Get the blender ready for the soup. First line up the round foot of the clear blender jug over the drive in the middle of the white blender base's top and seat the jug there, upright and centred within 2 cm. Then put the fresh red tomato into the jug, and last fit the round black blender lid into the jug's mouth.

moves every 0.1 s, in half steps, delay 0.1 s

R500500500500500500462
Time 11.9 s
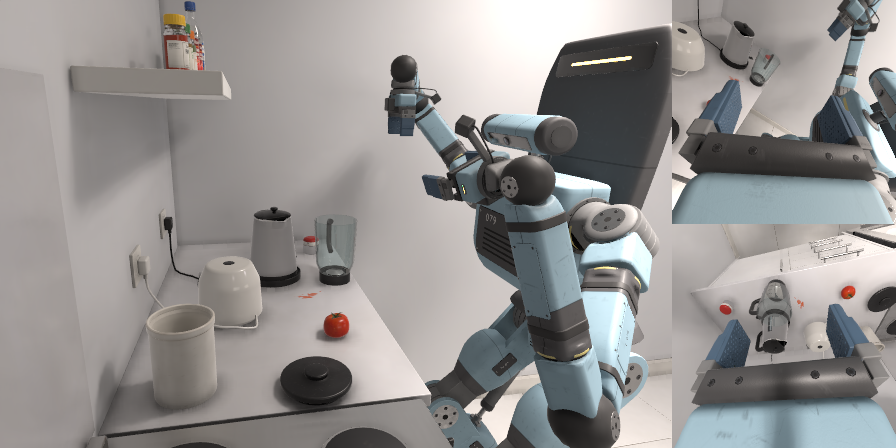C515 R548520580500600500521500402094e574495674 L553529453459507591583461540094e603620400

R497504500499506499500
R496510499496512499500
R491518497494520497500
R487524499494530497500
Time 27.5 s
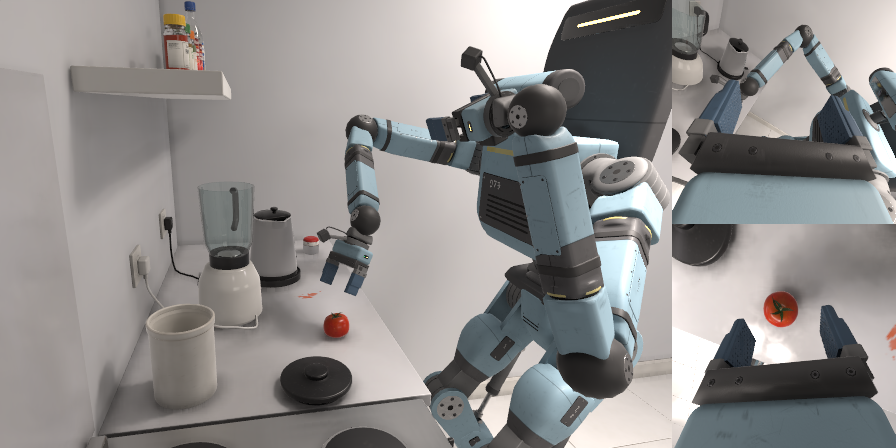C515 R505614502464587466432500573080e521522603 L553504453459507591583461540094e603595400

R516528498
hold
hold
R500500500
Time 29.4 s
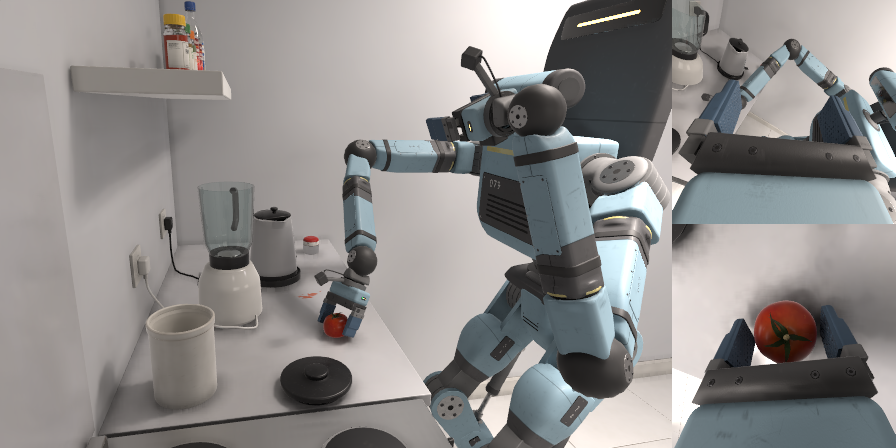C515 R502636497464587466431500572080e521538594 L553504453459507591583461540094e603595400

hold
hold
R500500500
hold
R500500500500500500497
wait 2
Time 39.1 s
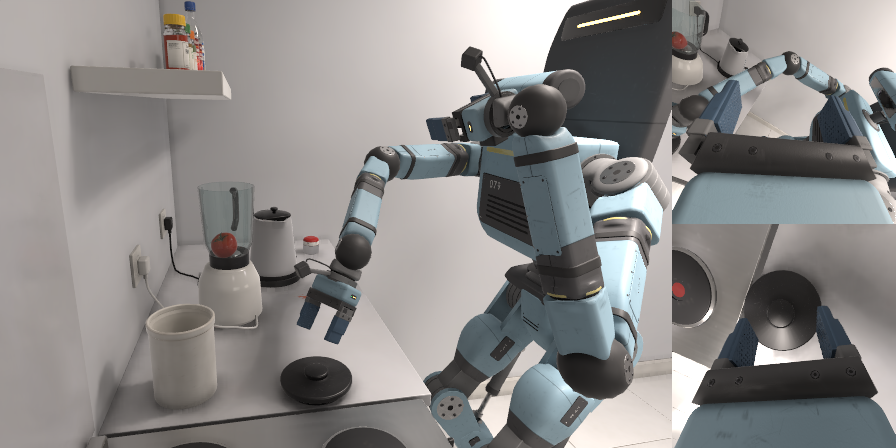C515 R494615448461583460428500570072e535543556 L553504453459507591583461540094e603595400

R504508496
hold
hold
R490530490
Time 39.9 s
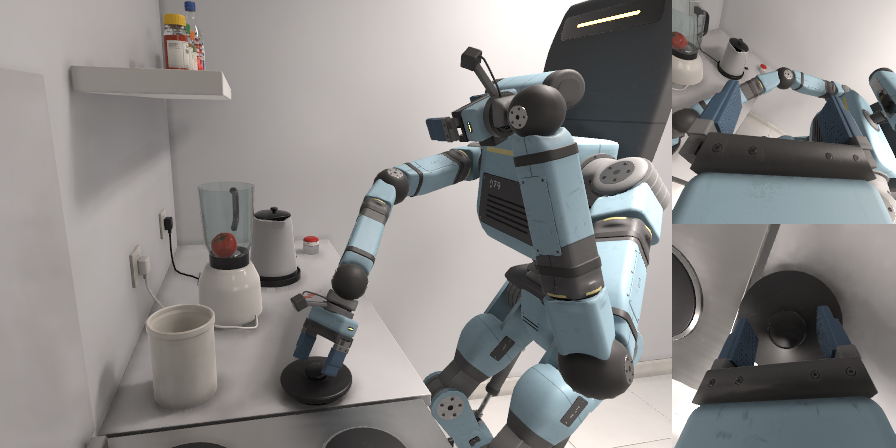C515 R491629443462583460428500569072e542556549 L553504453459507591583461540094e603595400

R499506499
hold
hold
R500500500500500500460
R500500500500500500460
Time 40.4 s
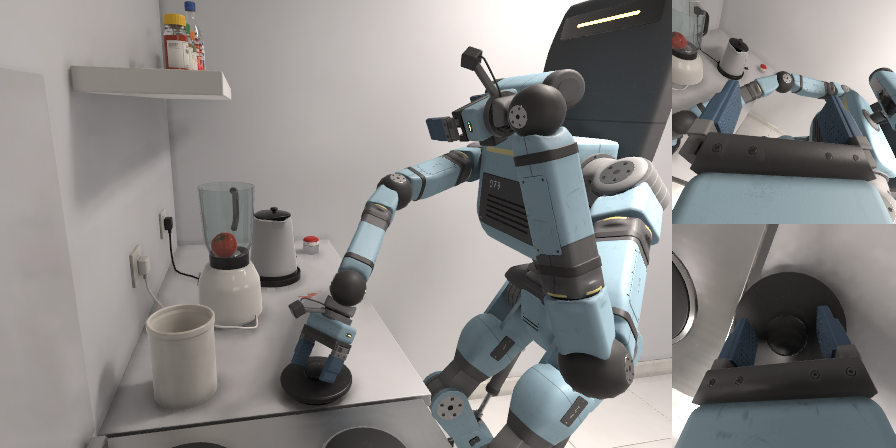C515 R491630442461583460428500569072e542557549 L553504453459507591583461540094e603595400

R500500500500500500460
R500500500500500500460
R500500500500500500460
R500500500500500500490
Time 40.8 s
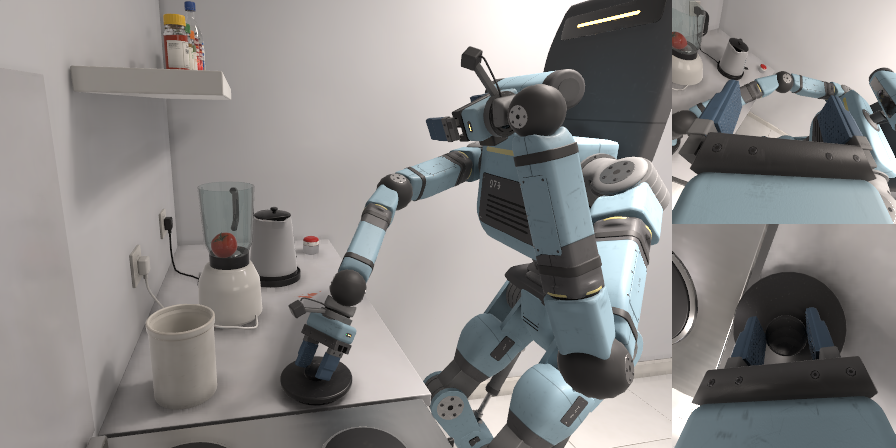C515 R491630443461583460428500569050e542557549 L553504453459507591583461540094e603595400

R499496501500500500490
R493476507500502500490
R485450513
R479424522500502500500
R478408529500504500500
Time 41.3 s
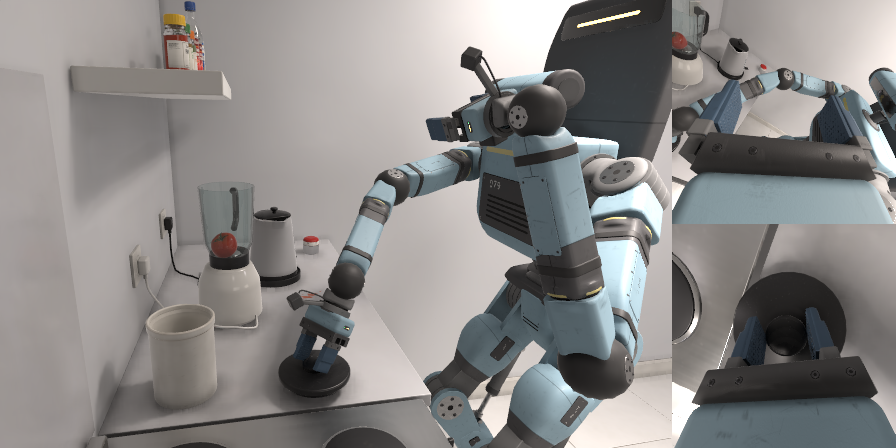C515 R488622445461583460429500570050e538549553 L553504453459507591583461540094e603595400

R474400533500506500500
R475400535
R477400536500504500500
R478400537500506500500
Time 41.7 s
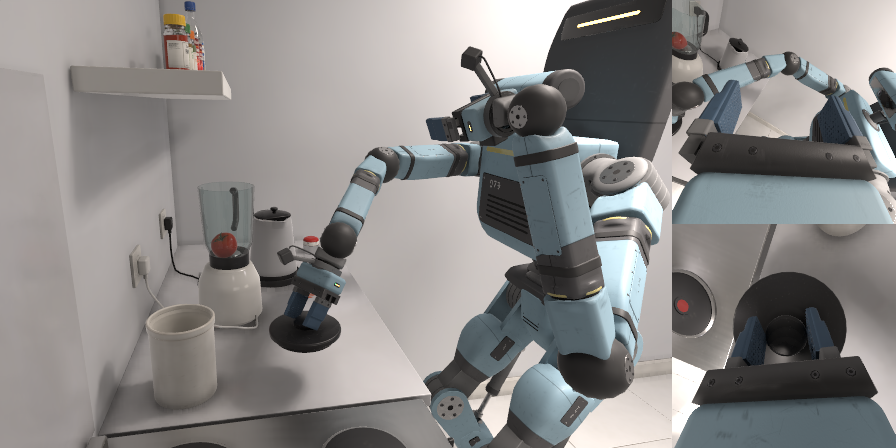C515 R483600452459583462431500573050e532534563 L553504453459507591583461540094e603595400

R480402542e484432543
R481404543500504500500
R484404546500506500500
R487406551500506500500
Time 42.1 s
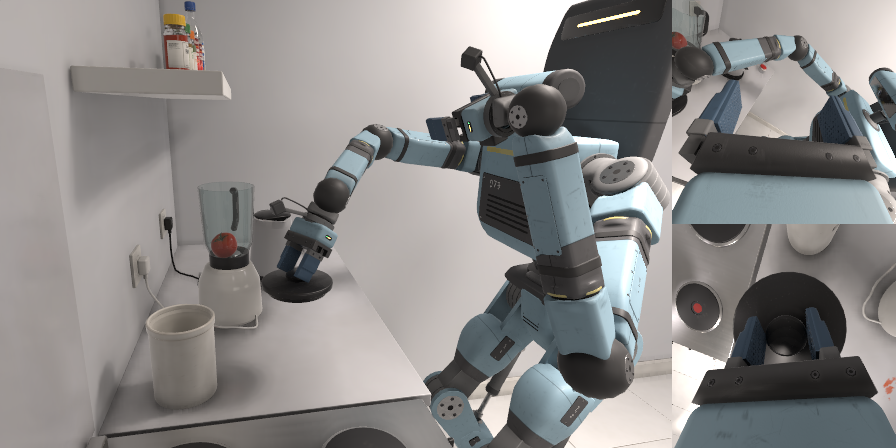C515 R479579461458583463434500575050e529519573 L553504453459507591583461540094e603595400

R491408555500504500500
R496410560499504499500
R500416566501506499500
R506422572501506499500
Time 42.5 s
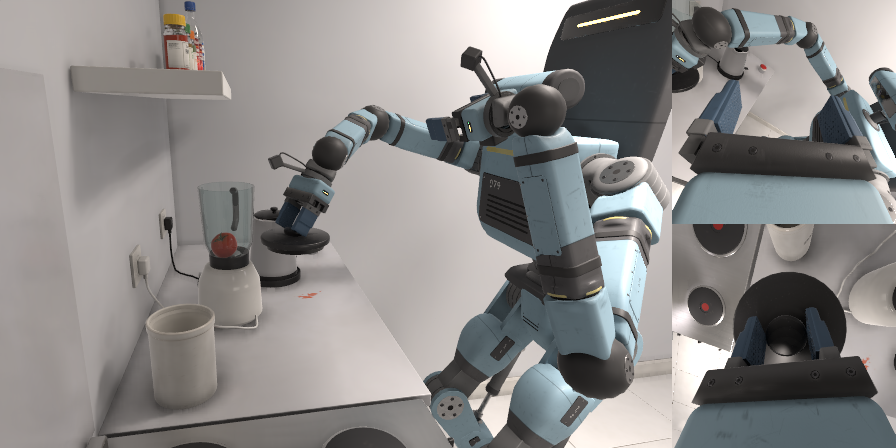C515 R477558474456583464437500578050e527507587 L553504453459507591583461540094e603595400

R510430579500504500500e503446581
R508438588500504500500e506450586
R487448589501504499500
R462456586501506499500
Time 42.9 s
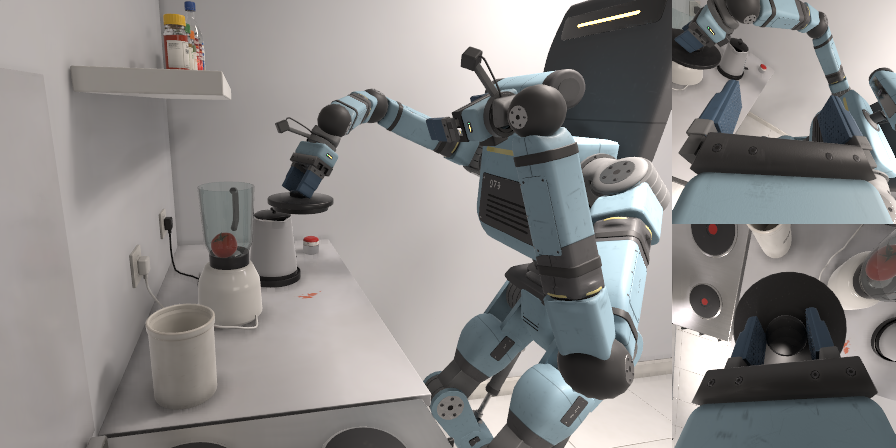C515 R479543492455583466440500580050e528497605 L553504453459507591583461540094e603595400

R438468576500506500500
R421480566500504500500
R409490555500504500500
R402496548500506500500
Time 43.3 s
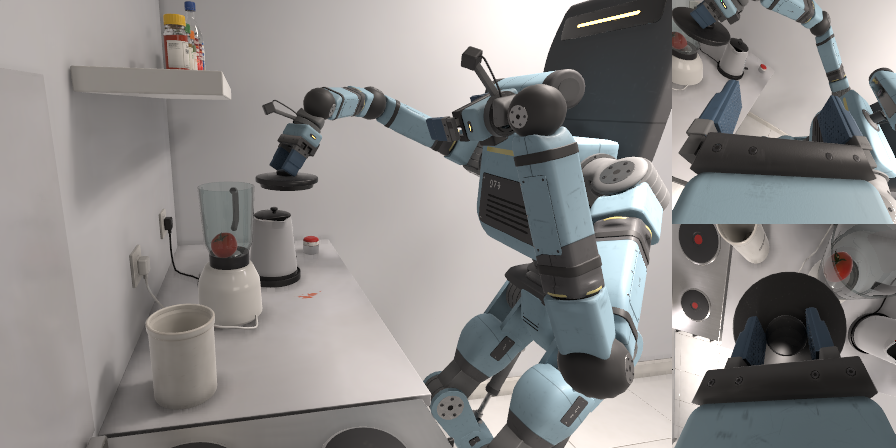C515 R464537508454583468443500582050e527499614 L553504453459507591583461540094e603595400

R399502539500506500500
R399504534
R409506526501504501500
R421506522500506503500
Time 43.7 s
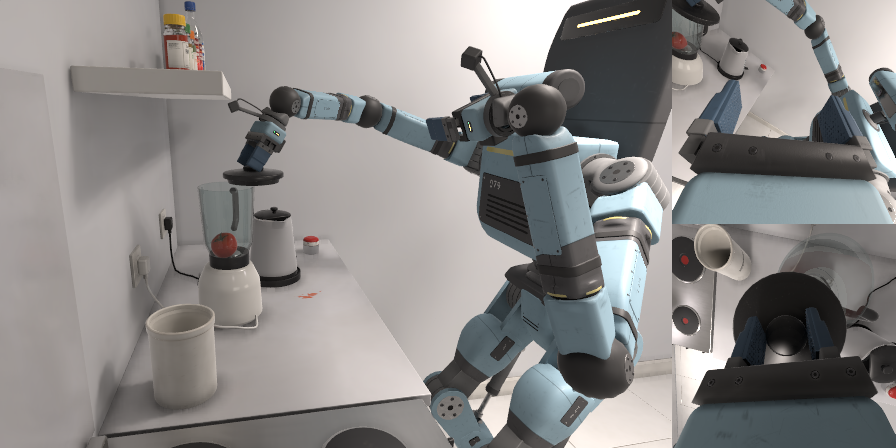C515 R442537517454583469446501584050e524506609 L553504453459507591583461540094e603595400

R440506514
R455504510
R477502503500502500500
R493500502
